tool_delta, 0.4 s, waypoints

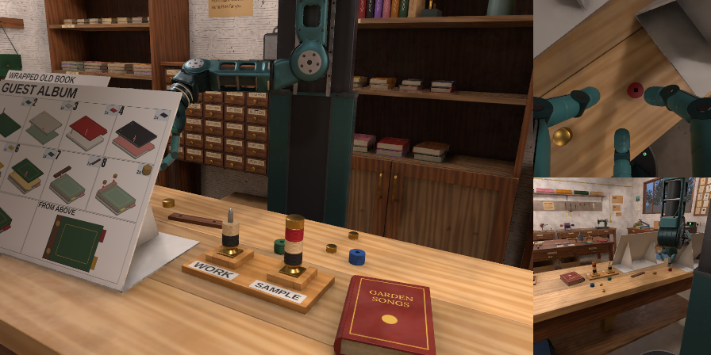R -279 233 958, -49 86 -13, 6 19 98, 54, tips 0 -35 152, 30 17 152, -30 18 152. Base. Camera 320, 1 27 96, 100 -3 0

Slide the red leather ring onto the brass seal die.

R511519512496502501499t500500500i500500500m500500500 B500500500
